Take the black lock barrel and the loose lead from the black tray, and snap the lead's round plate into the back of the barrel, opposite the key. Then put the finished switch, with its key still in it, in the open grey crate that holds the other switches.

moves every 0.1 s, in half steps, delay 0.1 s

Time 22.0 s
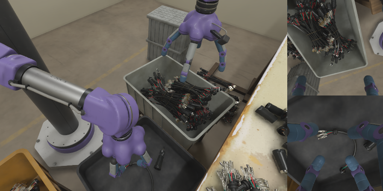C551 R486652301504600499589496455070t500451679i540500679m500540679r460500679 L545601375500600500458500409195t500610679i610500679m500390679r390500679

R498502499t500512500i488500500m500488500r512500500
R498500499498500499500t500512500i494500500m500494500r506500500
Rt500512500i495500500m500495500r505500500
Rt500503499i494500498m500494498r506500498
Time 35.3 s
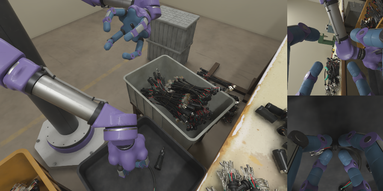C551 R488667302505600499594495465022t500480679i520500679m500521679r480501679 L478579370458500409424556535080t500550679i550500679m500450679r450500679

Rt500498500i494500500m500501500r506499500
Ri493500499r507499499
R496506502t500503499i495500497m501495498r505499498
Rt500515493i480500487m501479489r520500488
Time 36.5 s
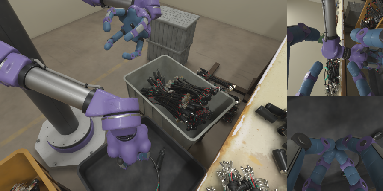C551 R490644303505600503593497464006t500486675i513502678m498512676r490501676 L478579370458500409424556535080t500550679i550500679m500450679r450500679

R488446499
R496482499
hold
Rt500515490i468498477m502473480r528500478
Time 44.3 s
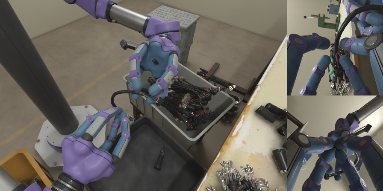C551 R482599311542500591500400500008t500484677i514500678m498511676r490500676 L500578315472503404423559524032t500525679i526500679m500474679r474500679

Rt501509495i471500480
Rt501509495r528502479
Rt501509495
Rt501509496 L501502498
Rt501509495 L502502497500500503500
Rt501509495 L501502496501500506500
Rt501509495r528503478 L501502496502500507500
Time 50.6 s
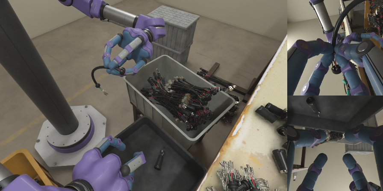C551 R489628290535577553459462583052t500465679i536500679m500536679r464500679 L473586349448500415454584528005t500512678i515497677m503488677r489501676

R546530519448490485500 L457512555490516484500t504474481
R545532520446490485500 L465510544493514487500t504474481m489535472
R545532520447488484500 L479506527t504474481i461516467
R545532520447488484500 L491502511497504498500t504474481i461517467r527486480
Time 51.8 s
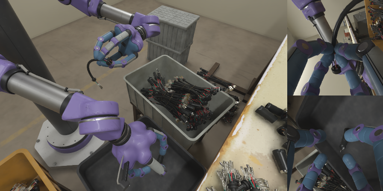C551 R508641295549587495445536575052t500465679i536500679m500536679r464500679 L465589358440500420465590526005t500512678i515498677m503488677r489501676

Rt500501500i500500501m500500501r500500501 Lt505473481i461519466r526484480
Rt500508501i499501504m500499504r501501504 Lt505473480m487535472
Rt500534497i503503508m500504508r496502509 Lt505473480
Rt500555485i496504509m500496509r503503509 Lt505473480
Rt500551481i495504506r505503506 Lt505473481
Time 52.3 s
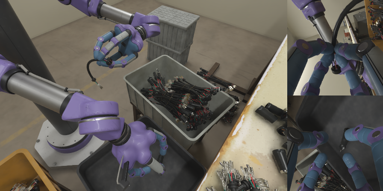C551 R508641295550587495445536576034t500486679i539502685m500539685r461501686 L465589358440500420465590526003t500510677i512500676m503487677r489501676

Lt505476482i465516469m486536471r527485479
Rt500512492 Lt505476482
Rt500505496i497500500m499497500r503500500 Lr527484480
Rt500498502i494499495m500487492r507499494 Li465516470m485536471r526484480
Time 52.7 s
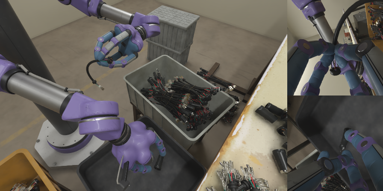C551 R508641295550587495445535576000t500526662i533505689m500534690r467503690 L465589358440500420465590526003t500510676i512500676m503487677r489500676

Rt500493505i493497478m500491479r507498478 Lt500477483
Rt500479514i500496455m501498456r504497456
Rt500479514i509496451m501505452r494498451 Li466515470m485536470r526483479
Rt500481514i513498467m500500458r487499470 Lm484536470
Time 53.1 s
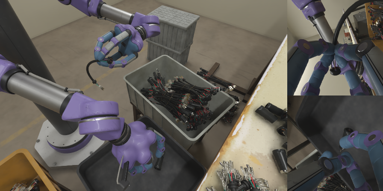C551 R508641295550587495445535576000t500521665i523502656m500535667r480501656 L465589358440500420465590526003t500510676i512500676m502487677r489500676

Rt500488507m500503483r490499489 Lt500478482
Rt500493504i504500496m500504496r494499497 Lr525483480
Rm500502497r496500496 Lt500478483m483536470
hold
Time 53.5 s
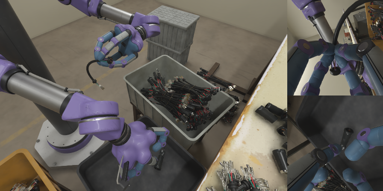C551 R508641295550587495445535576014t500501678i534500633m500534635r468500635 L465589358440500420465590526003t500510676i512500676m502487677r489500676

Li466515471r526483480
R505506504501502498500
R521524509501508493500 Lm483537469
R534542514499512489500 Lt500477484r527483480
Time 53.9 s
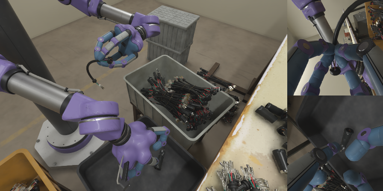C551 R509642295550586495446536576015t500500679i534500632m500535632r465500632 L465589358440500420465590526003t500510676i512500676m502487677r489500676

R539550515497514488500
R534550514497514488500 Lr527483479
R524550511497510488500 Lt506477484r528484479
R512548507497504490500 Lt506477484m482538468
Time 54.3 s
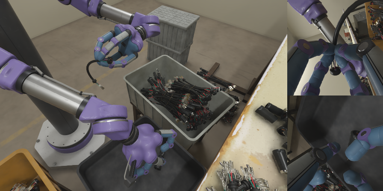C551 R517653298557582489457541581015t500500679i534500632m500535632r465500632 L465589358440500420465590526003t500510676i512500676m502487677r488500676

R503540502498502493500 Lt506477484
R500530500 Lt506477484
R499524502498500496500 Lt506477484
R497520500499500494500 Lt506477484
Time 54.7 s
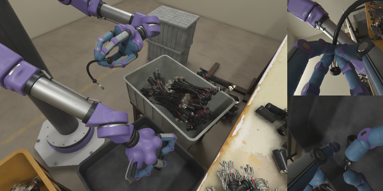C551 R518660299560579487460544581015t500500679i534500632m500535632r465500632 L465589358440500420465590526003t500510676i512500676m502487678r488500676

R496516502 Lt506477484m481538467
R496510502500500500500 Lt506477484
R495506503501500506500 Lt506477484r528483478
R489506504503498510500 Lt506477484
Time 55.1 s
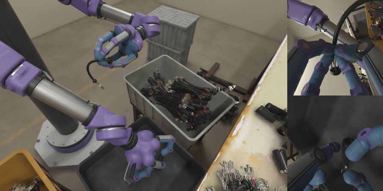C551 R517664299561578487461544581015t500500679i534500632m500535632r465500632 L465589358440500420465590526003t500510676i512500676m502487678r488500676

R489504504503500510500 Lt506477484
R488508506503502510500 Lt506478484
R488508506507506511500 Lt506478484
R490504503507508511500 Lt506478484
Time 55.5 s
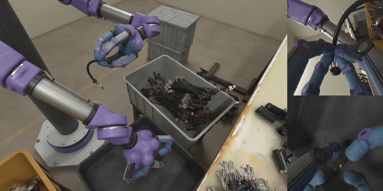C551 R515665300555582488459540582015t500500679i534500632m500535632r465500632 L465589358440500420465590526003t500510676i512500676m502487678r488500676

R493502502 L500500500t506478484i466515471
Lt506478484m481539466
Lt506478484
Lt506478485
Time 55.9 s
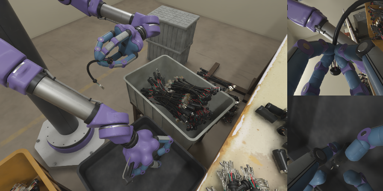C551 R513666300552585489460536584015t500500679i534500632m500535632r465500632 L465589358440500420465590526003t500510676i512500676m502487678r488500676

R502500501498498499500 Lt506478485
R508498506494488495500 Lt506478485
R511498511489482491500 Lt506478485r528482478
R512498514487482490500 Lt506478485i466514471
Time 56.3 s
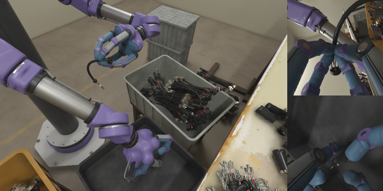C551 R515665302556582489455541579015t500500679i534500632m500535632r465500632 L465589358440500420465590526003t500510676i512500676m502487678r488500676

R509500515491486493500 Lt506478485
R501500508499496502500 Lt506478485
R492502504504504511500 Lt506479485
R485502503509510515500 Lt507479485
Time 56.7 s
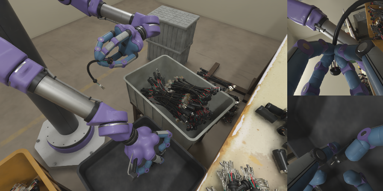C551 R515665304555583489451543576015t500500679i534500632m500535632r465500632 L465589358440500420465590526003t500510676i512499676m502487678r488500676

R482502504512514517500 Lt507479485
R481500505515520520500 Lt507479485
R481498505515524520500 Lt507479485
R481498505516524518500 Lt507479485
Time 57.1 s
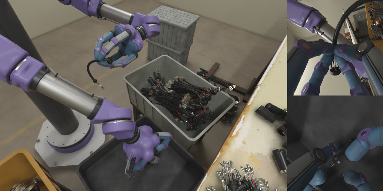C551 R511666305543590491458528586015t500500679i534500632m500535632r465500632 L465589358440500420465590526003t500510676i512499676m502487678r488500676

R483498502513522513500 Lt507479485
R492498501507512508500 Lt507479485
Lt507479485
Lt507479485m482539465r529482477
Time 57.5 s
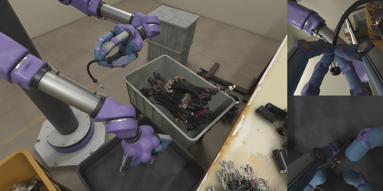C551 R508666305536593493465520592015t500500679i534500632m500535632r465500632 L465589358440500420465590526003t500510676i512499676m502487678r488500676

Lt507479485
R497500500502502501500 Lt507479485
R492500504503508505500 Lt507479486
R486500505508516509500 Lt507479486
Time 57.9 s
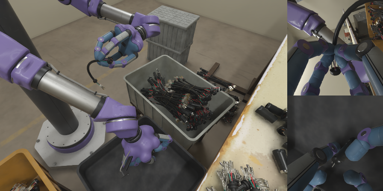C551 R507666306534594493467519593015t500500679i534500632m500535632r465500632 L465589358440500420465590526003t500510676i512499676m502487678r488500676

R481500508510522513500 Lt507479486
R477498507510524513500 Lt507479486m482540465
R477498510510524513500 Lt507480486
R478500508510524513500 Lt507480486
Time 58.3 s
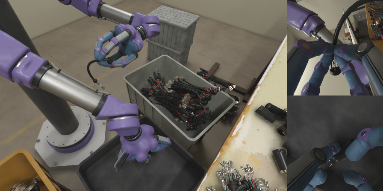C551 R502666307525597495483509598015t500500679i534500632m500535632r465500632 L465589358440500420465590526003t500509676i512499676m502487678r488500676

R483498505507522511500 Lt507480486
R486494505505518509500 Lt507480486
R493474502 Lt507480486
R502454497502502504500 Lt507480486i466513472
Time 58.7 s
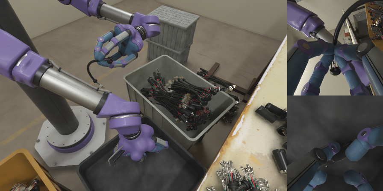C551 R500663308519598497495504600015t500500679i534500632m500535632r465500632 L465589358440500420465590526003t500510676i512499676m502487678r488500676

R496444499503504505500 Lt507480486
R483432505511510511500 Lt507480486
R467424510518516519500 Lt507480486
R465428508520516520500 Lt507480486
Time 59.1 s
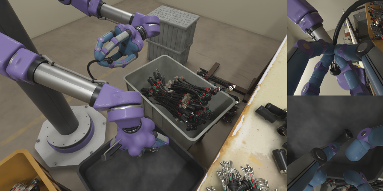C551 R496649310511599503503497600015t500500679i534500632m500535632r465500632 L465589358440500420465590526003t500509676i512499676m502487678r488500676

R471442508518514519500 Lt507480486
R481468505513508513500 Lt507480487
R494488501 Lt507480487
Lt507480487
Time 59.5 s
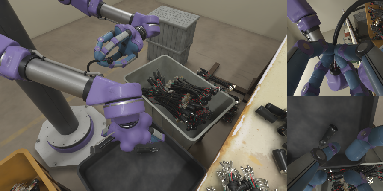C551 R491641311503599511510489599015t500500679i534500632m500535632r465500632 L465589358440500420465590526003t500509676i512499676m502487678r488500676

R500500500 Lt507480487
Lt507480486m482540464
Rt500486505i504500511m500503511r497500511 Lt507481486r529483477
Rt500452513i521500535m500521535r479500535 Lt507481487
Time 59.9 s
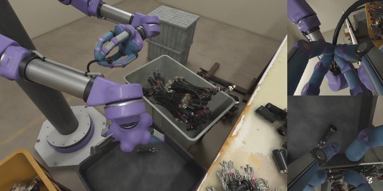C551 R491641311503599511510488599019t500497680i535500635m500535635r465500635 L465589358440500420465590526003t500509676i512499676m502487678r488500676

Rt500424509i553500546m500552546r448500546 Lt507481487
Rt500415497i565500533m500565533r435500533 Lt507481487
Rt500436487 Lt507481487
Rt500465489i527500499m500527499r473500499 Lt507481487
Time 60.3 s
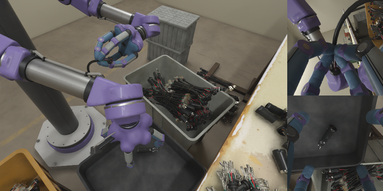C551 R491641311503599511510488599175t500404685i598500681m500598681r402500681 L465589358440500420465590526003t500509676i512499676m502487678r488500676

Ri512500498m500512498r488500498 Lt507481487
Lr529482477
Lt500482487
hold
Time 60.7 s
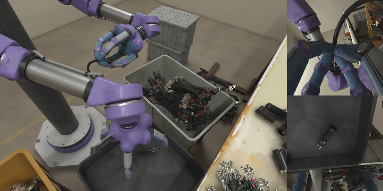C551 R491641311503599511510488599196t500390679i610500679m500610679r390500679 L465589358440500420465590526003t500509676i512499676m502487678r488500676

R500500500500502500500t500506500i495500500m500495500r505500500
R502504501500508500500t500513500i488500500m500488500r512500500 Lt507481487r530483476
R503506502500514500500i488500500m500488500r512500500 Lt507481487
R506508502500516500500t500508500i489500500m500489500r511500500 Lt507481488i466512472
